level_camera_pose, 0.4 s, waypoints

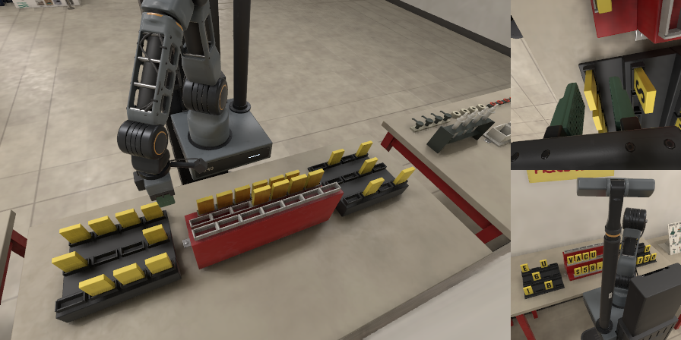R -196 532 362, 1 100 -1, 39 -1 -92, 32. Base. Camera 658, 5 76 65, 100 -6 0
R451633340501600499539499408032 B500500500

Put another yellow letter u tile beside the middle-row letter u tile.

R439638340500600499539499408032
